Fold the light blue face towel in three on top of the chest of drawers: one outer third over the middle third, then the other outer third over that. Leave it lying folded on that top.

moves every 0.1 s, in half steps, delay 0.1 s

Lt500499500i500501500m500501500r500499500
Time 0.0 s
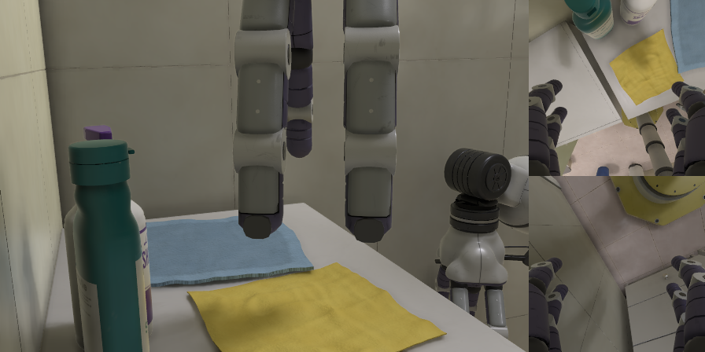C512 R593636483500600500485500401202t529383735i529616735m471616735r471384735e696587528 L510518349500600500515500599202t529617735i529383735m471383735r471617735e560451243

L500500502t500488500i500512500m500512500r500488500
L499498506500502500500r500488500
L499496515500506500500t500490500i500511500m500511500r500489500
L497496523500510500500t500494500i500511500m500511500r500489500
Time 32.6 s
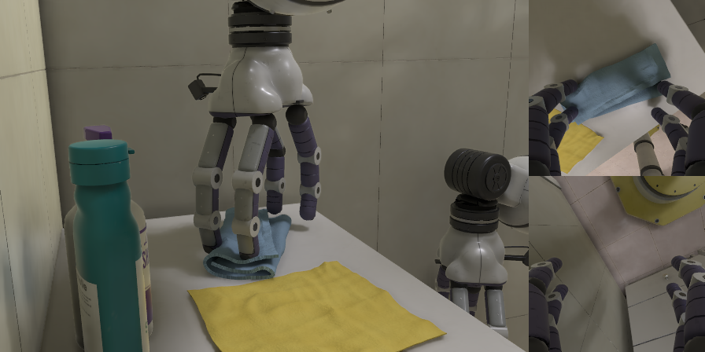C512 R593636483500600500485500401202t529383735i529616735m471616735r471384735e696587529 L498554430500600501547499588155t530591736i529410737m471406737r471588737e535469318

L507424503t500507499r500509498
L509422502
L513428501
L515432503i500499500
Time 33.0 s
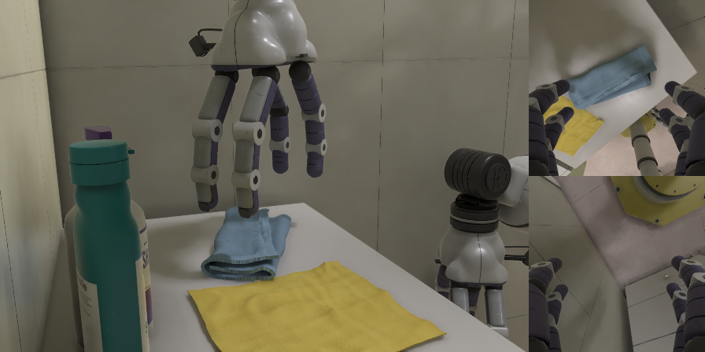C512 R593636483500600500485500401202t529383735i529616735m471616735r471384735e696587529 L499538431500600502547498588180t530603735i529398735m471397735r471602734e535462316

L515446503
L513464501
L506484501
hold
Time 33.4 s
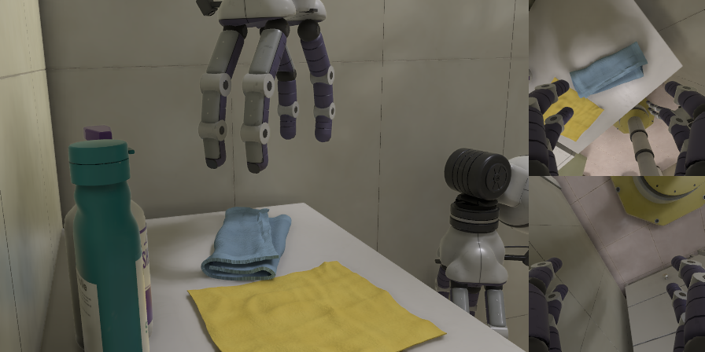C512 R593636483500600500485500401202t529383735i529616735m471616735r471384735e696587529 L502526431500600502547498588181t530603735i529397734m471397734r471603734e536455316

hold
hold
hold
hold
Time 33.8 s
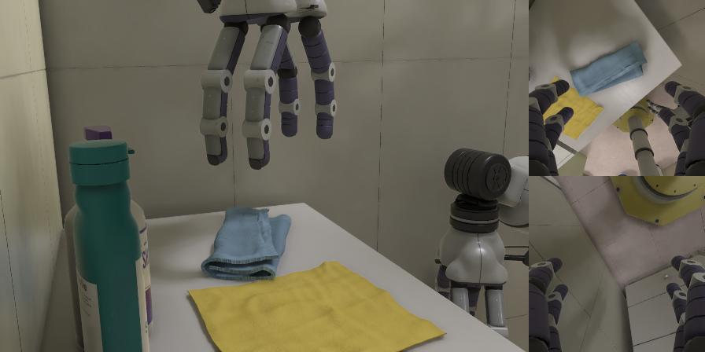C512 R593636483500600500485500401202t529383735i529616735m471616735r471384735e696587529 L503526431500600502547498588181t530603735i529397734m471397734r471603734e536455317

hold
hold
hold
hold
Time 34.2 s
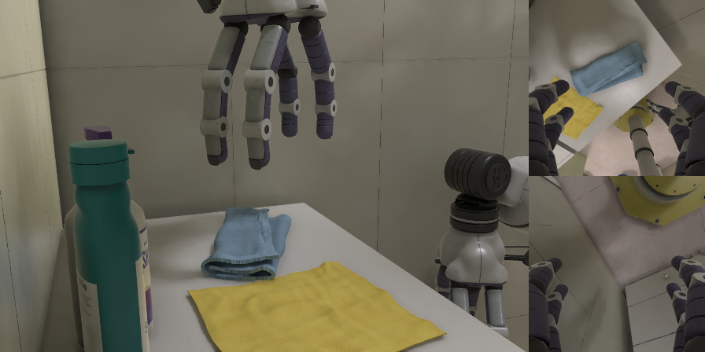C512 R593636483500600500485500401202t529383735i529616735m471616735r471384735e696587529 L503526431501600502547498588181t530603735i529397734m471397734r471603734e536455317

hold
hold
hold
hold
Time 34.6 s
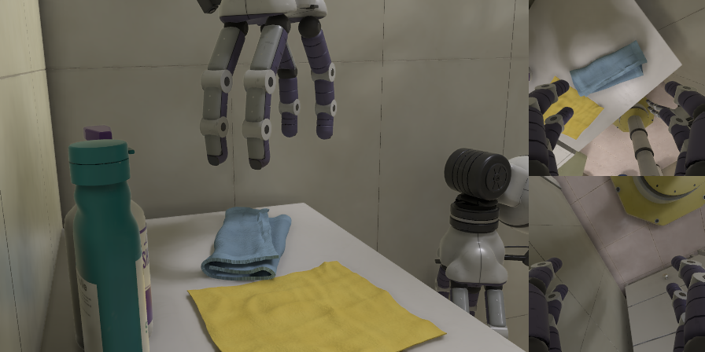C512 R593636483500600500485500401202t529383735i529616735m471616735r471384735e696587529 L503526431501600502547498588181t530603735i529397734m471397734r471603734e536455317

done
